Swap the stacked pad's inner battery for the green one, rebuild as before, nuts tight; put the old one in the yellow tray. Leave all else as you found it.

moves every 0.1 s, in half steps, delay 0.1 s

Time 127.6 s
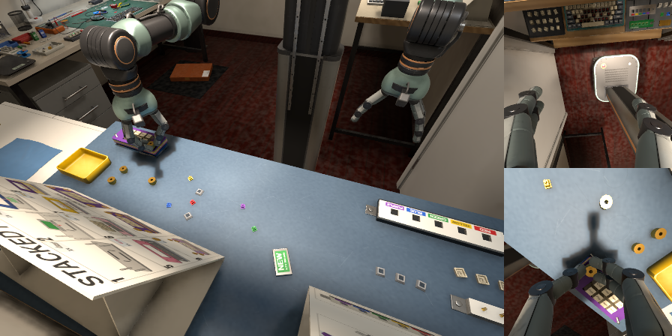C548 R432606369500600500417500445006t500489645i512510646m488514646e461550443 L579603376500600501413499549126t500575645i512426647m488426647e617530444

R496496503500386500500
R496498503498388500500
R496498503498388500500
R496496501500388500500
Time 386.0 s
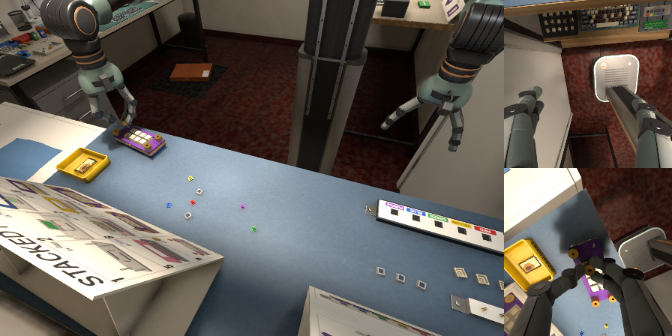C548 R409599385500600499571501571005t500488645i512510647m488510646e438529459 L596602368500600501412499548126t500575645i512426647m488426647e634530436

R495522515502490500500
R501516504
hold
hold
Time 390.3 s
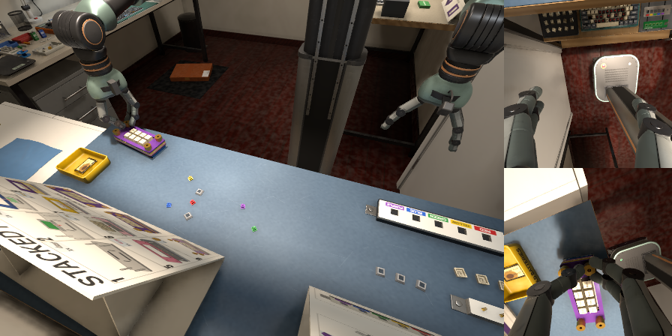C548 R408606390500600500563500578005t500487645i512510646m488510646e439529461 L596602368500600501412499548126t500575645i512426647m488426647e633530436

R502500498500612500500
R502498498498616500500
R501500496498618500500
R501500496500618498500
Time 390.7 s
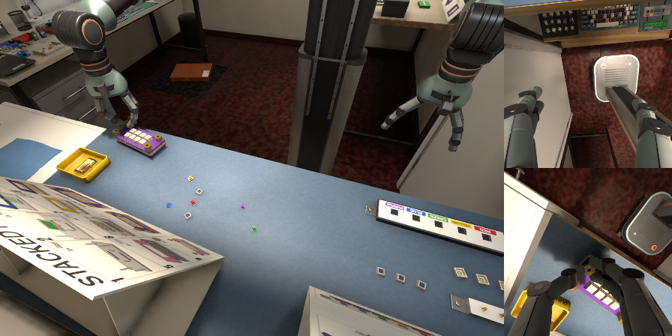C548 R407606391500600500599500514005t500487645i512510646m488509646e439529461 L596602368500600501412499548126t500575645i512426647m488426647e633530436

R501498496500616498500
R501500496500616500500
R501500496500614500500
R502498498500616500500t500515494i500489495m500491496
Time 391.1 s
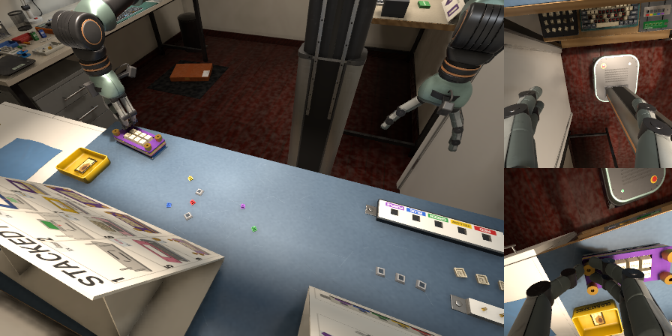C548 R407606390500600500574500432005t500487645i512509646m488509646e439529461 L596602368500600501412499548126t500575645i512426647m488426647e633530436

R502498498500618500500
R502500498498616500500
R500500498498618500500
R500498498500616500500
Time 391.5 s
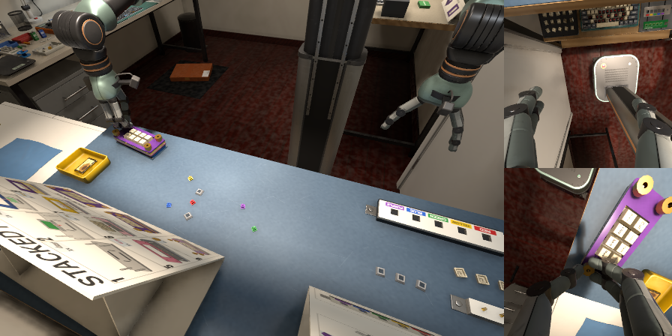C548 R407606391500600500496500400005t500486645i512509646m488509646e439529461 L596602368500600501412499548126t500575645i512426647m488426647e633530436

R500498498500616500500
R500500498500618500500
R500500498500616500500
R500498500498616500500
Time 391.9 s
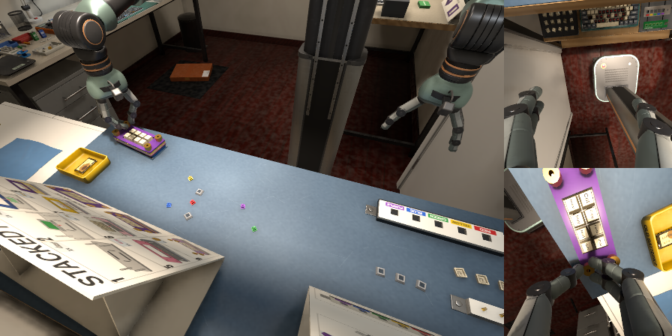C548 R408606390500600500421500438005t500486645i512509646m488509646e439529461 L596602368500600501412499548126t500575645i512426647m488426647e633530436

R500500500498616500500
R500500500500616500500
R500498500500614500500
R502500500500612500500
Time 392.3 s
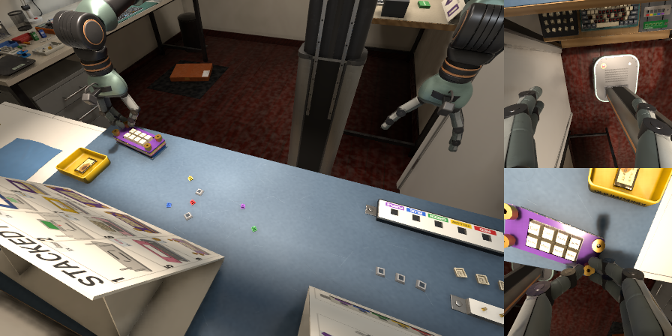C548 R408606390500600500402500522005t500486645i512509646m488509646e439529461 L596602368500600501412499548126t500575645i512426647m488426647e633530436

R502500500500616498500
R502498500500616498500
R502500500500616500500
R502500500500608500500
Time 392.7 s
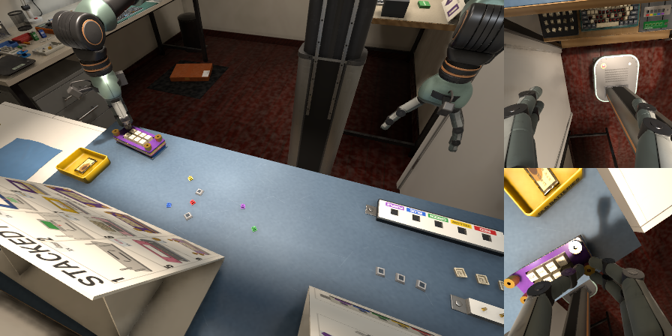C548 R408606390500600500452501588005t500487645i512509646m488509646e439529461 L596602368500600501412499548126t500575645i512426647m488426647e633530436

R502498502500568500500
hold
hold
R502500502500500500500
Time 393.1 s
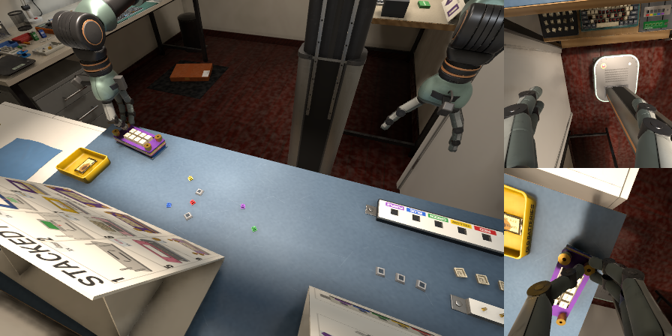C548 R408606390500600500503500600005t500487645i512509646m488509646e439529461 L596602368500600501412499548126t500575645i512426647m488426647e633530436

Rt500512495i500492497m500493497
R502498502t500504498i500497499m500497499
Rt500499500i500501500m500501500
Rt500498500i500502500m500502500
Rt500497500i500503500m500504500
Rt500496500i500504500m500505500
Rt500496500i500507500m500506500
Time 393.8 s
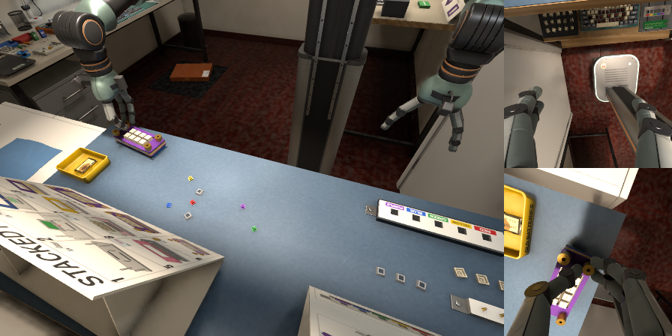C548 R408606390500600500503500600012t500483646i512512646m488512646e439529461 L596602368500600501412499548126t500575645i512426647m488426647e633530436

R502498500t500498500
Ri500504500
hold
R502496500500498500500
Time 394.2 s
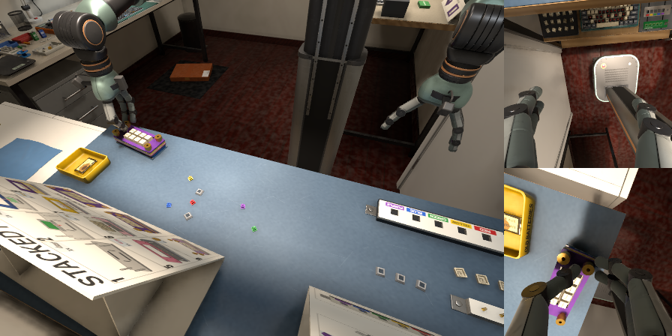C548 R408606390500600500503500600020t500481646i512518646m488517646e439529461 L596602368500600501412499548126t500575645i512426647m488426647e633530436

R502494500500488500500
R500490500500472500500
R502490498500438500500
R503492495500404502500
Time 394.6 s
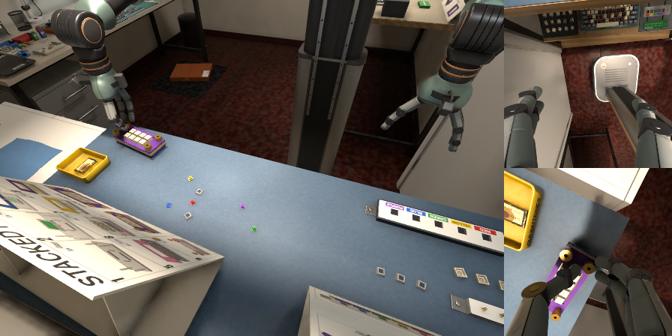C548 R408605390500600500485500599020t500481646i512518646m488517646e439528461 L596602368500600501412499548126t500575645i512426647m488426647e633530436

R504494497500390502500
R504496501500386500500
R503498504500386500500
R503498504500384500500
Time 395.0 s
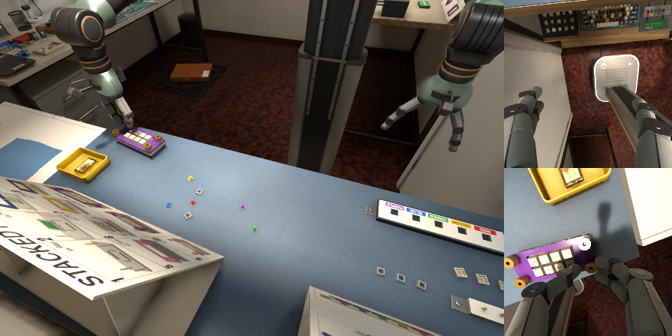C548 R408604390500600500418500557020t500481646i512518646m488517646e438528461 L596602368500600501412499548126t500575645i512426647m488426647e633530436

R503498504500384500500
R501498504500388500500
R501498504498386500500
R501498504498386502500
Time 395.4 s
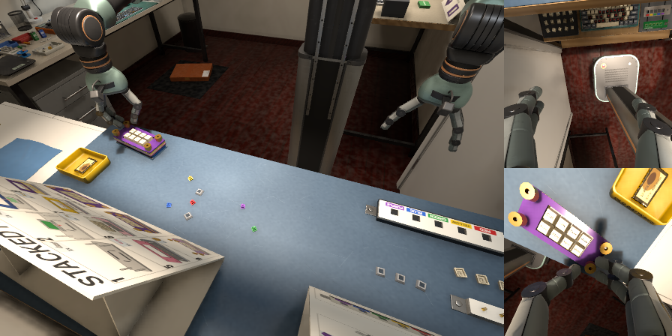C548 R408604390500600500404500474020t500481646i512518646m488517646e438528462 L596602368500600501412499548126t500575645i512426647m488426647e633530436

R498498502500386502500
R498500502502384500500
R498500502500388500500
R498498502500384500500
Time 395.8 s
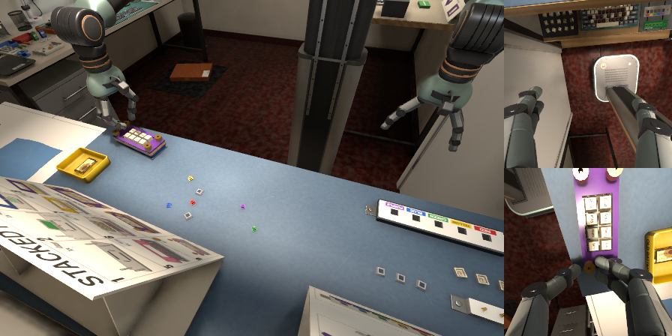C548 R408604391500600500458500409020t500481646i512518646m488517646e438527462 L596602368500600501412499548126t500575645i512426647m488426647e633530436

R498498500500386502500
R500498500500386502500
R500498500500384500500
R498498498500386500500
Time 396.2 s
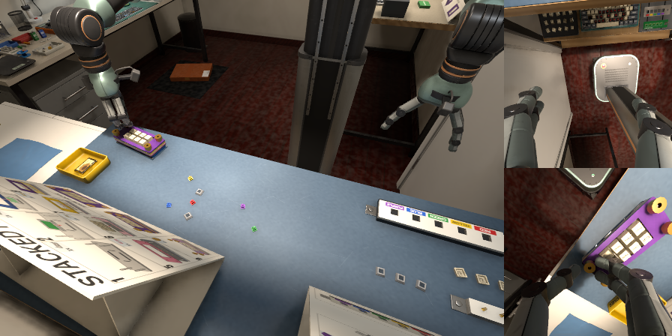C548 R407604391500600500541500409020t500481646i512518646m488517646e438527462 L596602368500600501412499548126t500575645i512426647m488426647e633530436

R497498496500386500500
R500498498500386502500
R502498498500384502500
R502498498500386500500
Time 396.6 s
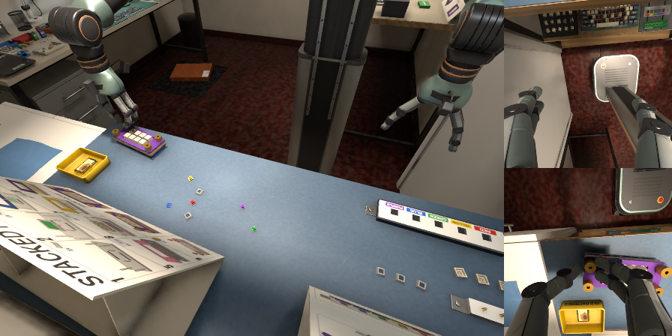C548 R407604390500600500596500472020t500481646i512518646m488517646e437527462 L596602368500600501412499548126t500575645i512426647m488426647e633530436

R501500496500386500500
R504502497500396502500
R504506499500432502500
R502508500500476500500
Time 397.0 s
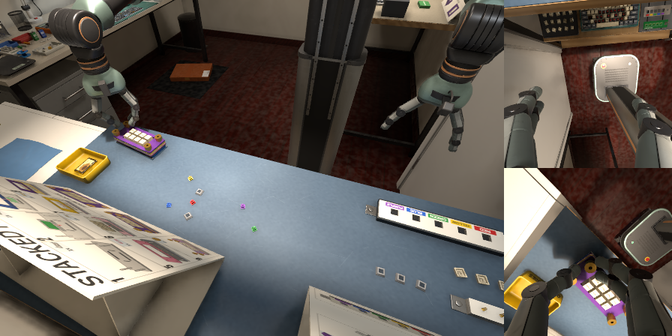C548 R407605390500600500587500549020t500481646i512518646m488517646e438528461 L596602368500600501412499548126t500575645i512426647m488426647e633530436

hold
R502500500500500500500
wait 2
R500498502t500504500i500497501m500498501
Rt500505500i500496501m500496501
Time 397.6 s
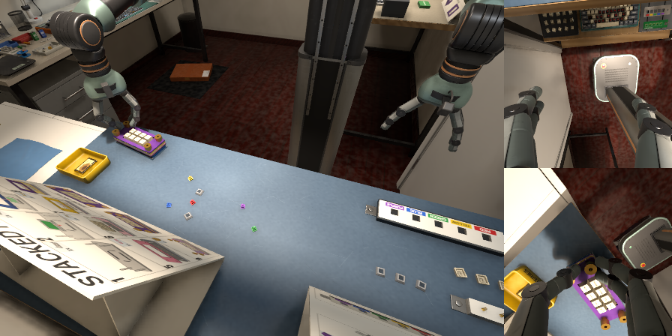C548 R407606390500600500585500553020t500481646i512518646m488517646e439529460 L596602368500600501412499548126t500575645i512426647m488426647e633530436

Rt500505500i500495500
Rt500505500i500494500m500494500
Rt500505500i500499499m500493499
Rt500505500m500498499
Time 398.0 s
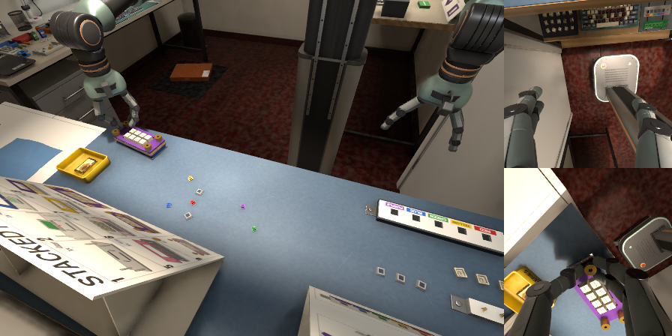C548 R407606390500600500585500553011t500486646i512515647m488514647e439529460 L596602368500600501412499548126t500575645i512426647m488426647e633530436

Rt500505498i500495498m500495498
Rt500509496i500490497m500492497
R502498500500504500500t500510495i500489497m500490496
R502498502500540500500t500510495i500489497m500489496
R500498502500584500500i500490497
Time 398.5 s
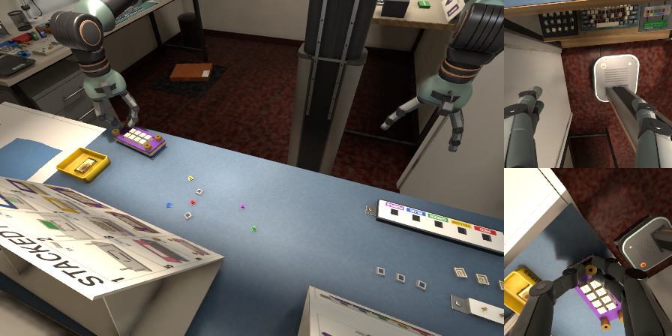C548 R407606390500600500585500552007t500489646i512513647m488513647e439529460 L596602368500600501412499548126t500575645i512426647m488426647e633530436

R501498504500604500500
R501498504500606500500t500511495
R503498504500606500500
R503498504500608500500
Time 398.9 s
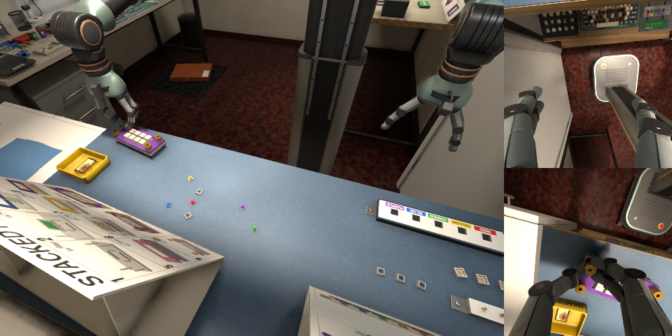C548 R407606390500600500599500484007t500488645i512512647m488511647e439529461 L596602368500600501412499548126t500575645i512426647m488426647e633530436

R503498504500606500500
R504498501500606500500t500513494i500489496m500490496
R504498501500610500500
R506498501498610500500
